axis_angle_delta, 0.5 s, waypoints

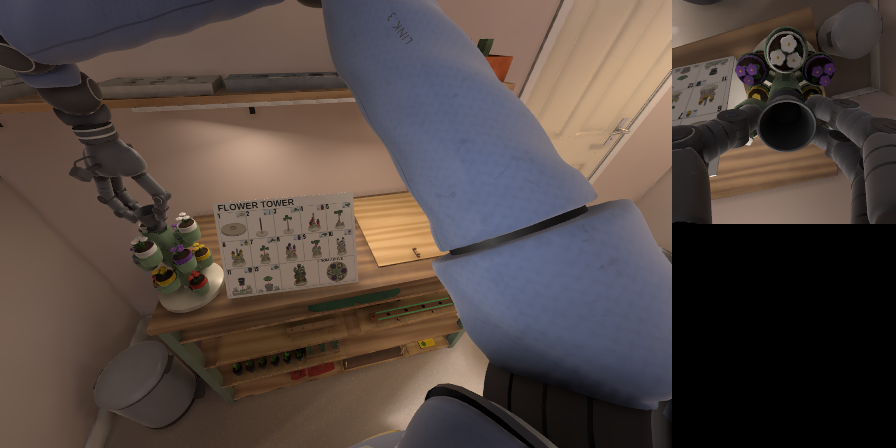R 745 190 309, 1 1 -100, 51 86 1, 41, tips 0 -32 177, 15 30 178, -15 33 179. Base. Head -25 39. Camera 134 -36 648, 70 -33 -63, -42 -91 0

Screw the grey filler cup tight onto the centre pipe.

position: 0.1 -0.3 1.2; rotation: 0.00 -0.02 1.00 2.5; gripper: 6.1; thumb: 0.0 -1.2 0.0; index: 0.0 1.3 0.1; middle: 0.0 1.1 0.0
base: 0.0 0.0 0.0
head: 0.1 0.0
